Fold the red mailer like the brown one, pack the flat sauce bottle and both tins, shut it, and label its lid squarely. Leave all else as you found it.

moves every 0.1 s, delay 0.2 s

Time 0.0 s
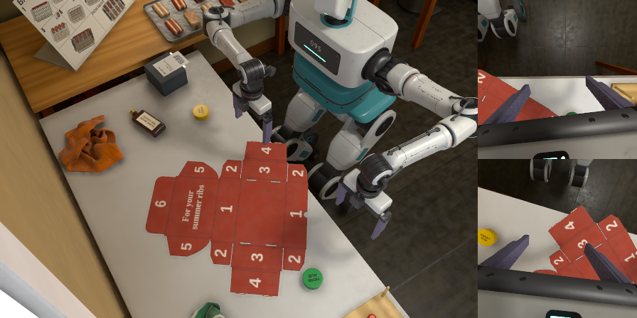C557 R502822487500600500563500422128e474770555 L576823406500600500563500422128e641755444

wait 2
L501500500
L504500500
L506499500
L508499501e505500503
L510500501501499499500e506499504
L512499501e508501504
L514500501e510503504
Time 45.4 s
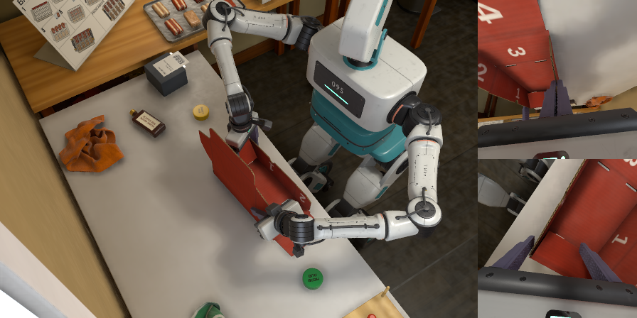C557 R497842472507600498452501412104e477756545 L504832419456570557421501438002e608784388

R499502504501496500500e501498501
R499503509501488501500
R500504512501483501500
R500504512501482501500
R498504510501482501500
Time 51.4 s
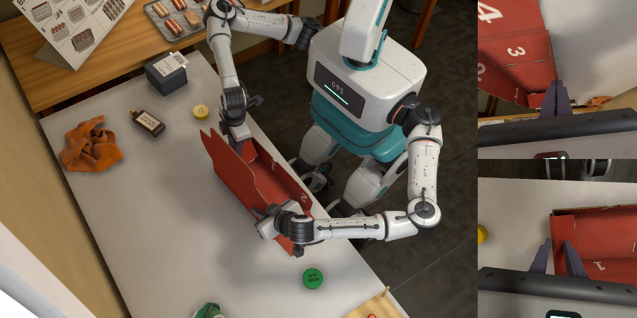C557 R487830475497600503537504407030e479753547 L504832419457570557421501439002e607784388

R496516505501502500500
R497521504502501500500
R497524505
R496526505
R496526506
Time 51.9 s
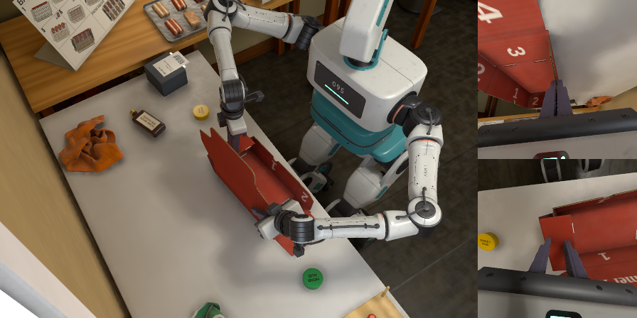C557 R487829476497600502530503405030e478753549 L504832419456570557421501439002e607784388

R495526507
hold
hold
R494516508
R494506509506499503540
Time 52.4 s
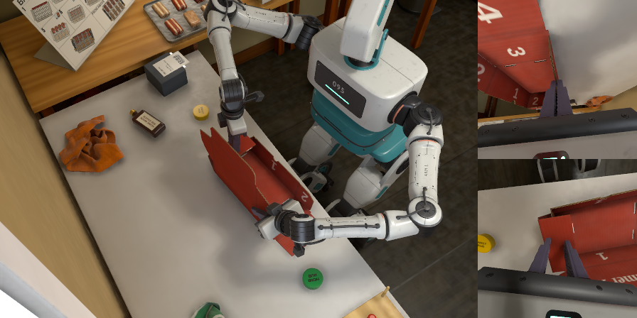C557 R487829475498600500530500405030e478754549 L504832419456570557421501439002e607784388

R496491509505495502540e505490498
R499476510504491502540
R504473509502486501540
R507482511501483500522
R507493512500482499500
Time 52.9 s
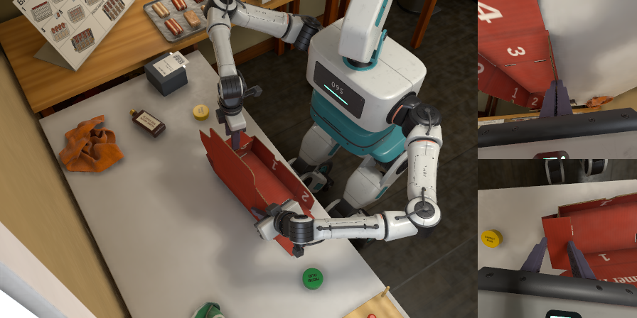C557 R487822479496600504539505408068e479750551 L504832419457570557421502439002e607784388

R508500513500481499500
R508504514500481499500
R508505514500482498500
R508505513499482498500
R508505513499482498500e498504515
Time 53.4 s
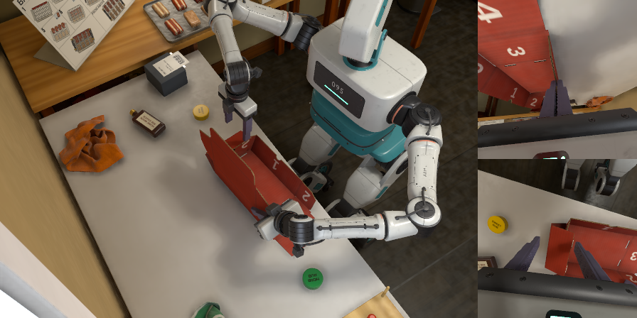C557 R492820487497600502571503429080e478753559 L504832419457570557421502439002e607784388

R508505514500482499500
R508505513500482499500
R507504511500485498500
R505503509500489499500
R503502505500494499500
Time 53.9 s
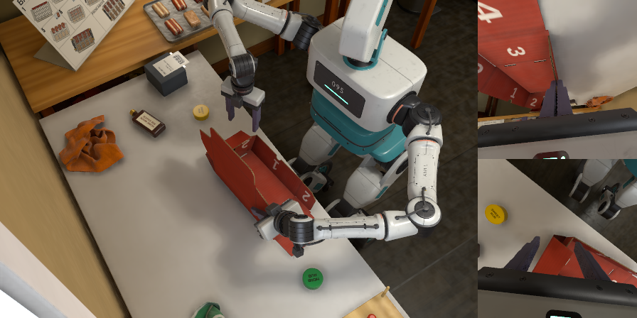C557 R496822494500600500590500457080e477756567 L504832419457570557421501439002e607784388

hold
R500500499500500500500
hold
R500502500500499500500
R501507501500495500500
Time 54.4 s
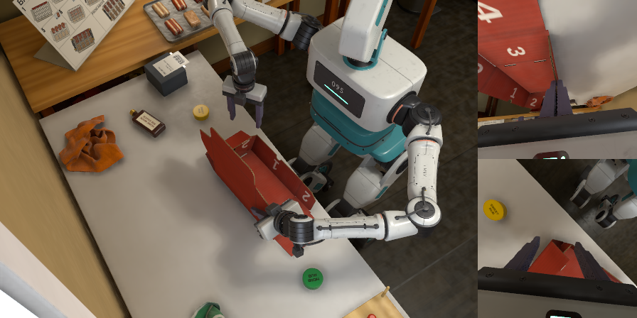C557 R497823495500600500592500462080e477757568 L504832419457570557421501439002e607784388

R502514501500491500500
R503522501500489500500
R503528500500490500500e497509497
R504527496500494500500
R504521491
